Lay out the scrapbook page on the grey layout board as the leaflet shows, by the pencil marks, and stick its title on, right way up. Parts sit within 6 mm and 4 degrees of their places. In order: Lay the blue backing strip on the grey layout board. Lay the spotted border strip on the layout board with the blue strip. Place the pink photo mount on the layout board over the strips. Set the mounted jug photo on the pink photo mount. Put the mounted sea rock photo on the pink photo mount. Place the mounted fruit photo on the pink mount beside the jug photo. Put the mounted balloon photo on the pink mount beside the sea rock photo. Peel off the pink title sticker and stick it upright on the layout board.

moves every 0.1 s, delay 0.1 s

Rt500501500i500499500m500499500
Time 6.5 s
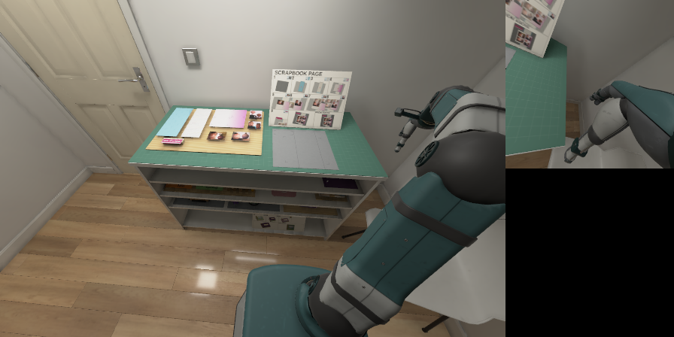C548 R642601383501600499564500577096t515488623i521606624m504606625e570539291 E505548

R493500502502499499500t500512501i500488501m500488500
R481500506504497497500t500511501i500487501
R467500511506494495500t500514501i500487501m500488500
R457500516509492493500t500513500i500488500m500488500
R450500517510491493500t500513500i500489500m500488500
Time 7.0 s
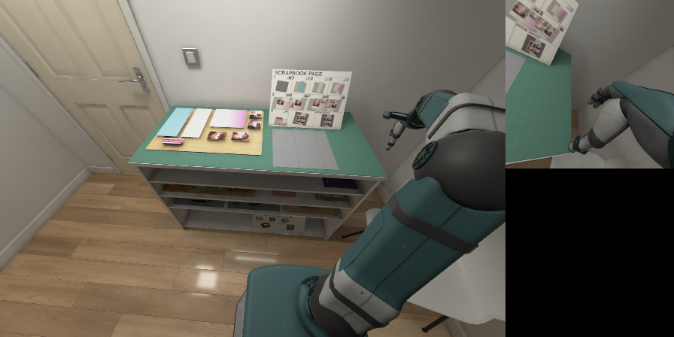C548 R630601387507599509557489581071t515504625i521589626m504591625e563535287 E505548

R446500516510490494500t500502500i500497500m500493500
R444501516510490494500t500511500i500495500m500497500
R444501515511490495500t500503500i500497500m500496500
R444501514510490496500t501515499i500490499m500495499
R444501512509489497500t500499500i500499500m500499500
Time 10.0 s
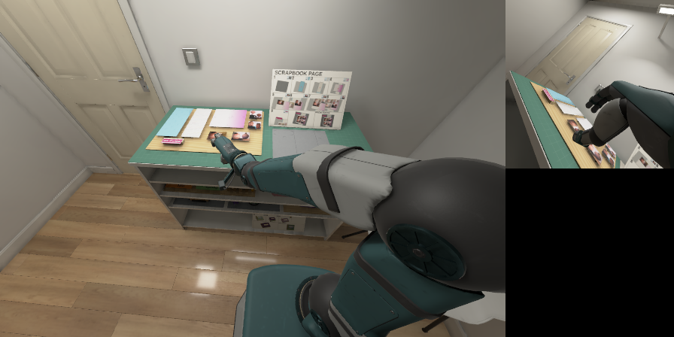C548 R465606371463575555458434562052t515513625i521580626m504580625e539530270 E505548

R456504463500488500500
R458504461500488500500
R459503459500488500500
R461503458500488501500
R463504456499488501500
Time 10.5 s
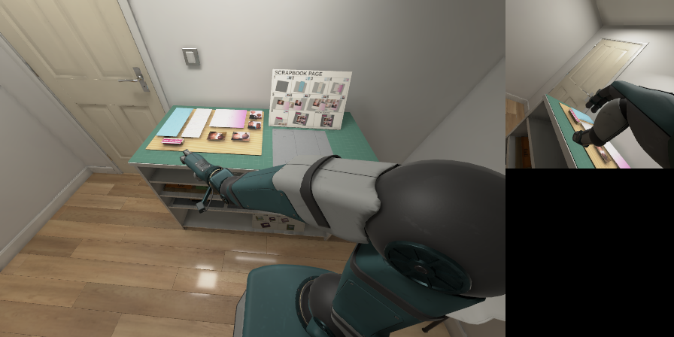C548 R443608351452574546445433551052t515513625i521580626m504580625e536530270 E505548

R465505454499488500500
R467505453500488500500
R469504451500488500500
R471504451499488500500
R473505450499488500500
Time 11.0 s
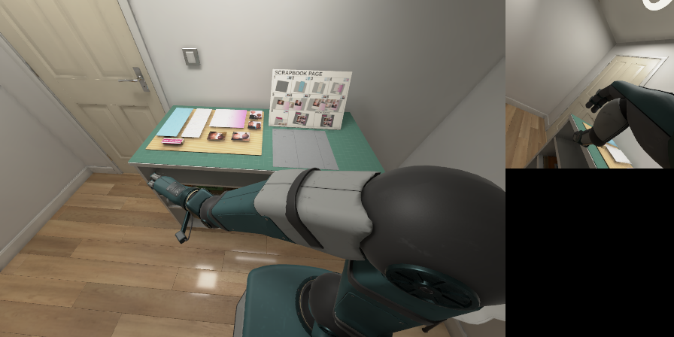C548 R425610325442574533435433536052t515513625i521580626m504580625e532531268 E505548

R475505448499488500500
R478505447500488500500
R480505446500488500500
R482505446499488500500
R484505445499488500500
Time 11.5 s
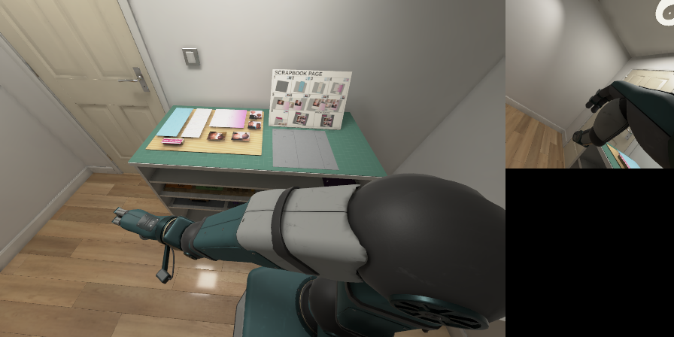C548 R414613298436574520429433522052t515513625i521580626m504580625e529531266 E505548

R487505445500488500500
R490505446500488500500
R493504453499490500500
R495503464499492500500
R496502477
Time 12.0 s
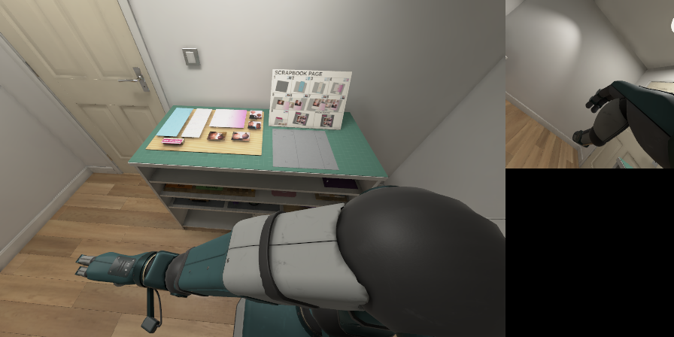C548 R410615273433574508426433508052t515513625i521580626m504580625e527532263 E505548

hold
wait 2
R500500499500500500500
hold
E502500
E517502
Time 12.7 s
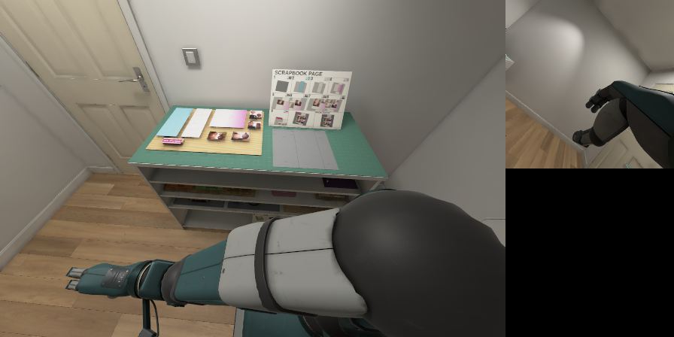C548 R409615271433574506426433507052t515513625i521580626m504580625e526532263 E505548

E544504
E578508
E609510
E634513
E649514
